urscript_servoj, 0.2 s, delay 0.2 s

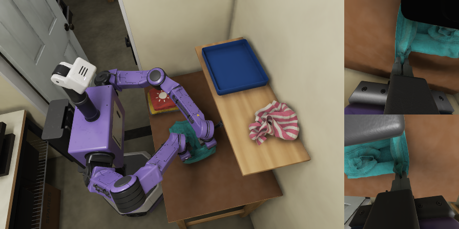R joints 143 31 37 124 -53 -54 62, 442 -130 121, 19 7 -98, 34 -94 -1, 4. L joints 103 -7 74 58 -52 -97 -67, 568 -86 129, 19 7 -98, -33 94 0, 8. Torso joints 718. Base. Camera 426 -557 1223, -3 53 -85, 99 -8 -8
servoj([2.4925, 0.5410, 0.6486, 2.1599, -0.9334, -0.9467, 1.0850]) # right
rq_move(244) # right
servoj([1.7930, -0.1283, 1.2904, 1.0091, -0.9049, -1.6925, -1.1751]) # left
rq_move(234) # left
set_torso([0.718])
set_base([0.000, 0.000, 0.0000])

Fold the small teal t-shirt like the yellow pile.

servoj([2.4915, 0.5663, 0.6475, 2.1721, -0.9503, -0.9605, 1.0997]) # right
rq_move(255) # right
servoj([1.7885, -0.1459, 1.2918, 0.9929, -0.9077, -1.6899, -1.1844]) # left
rq_move(236) # left
set_torso([0.719])
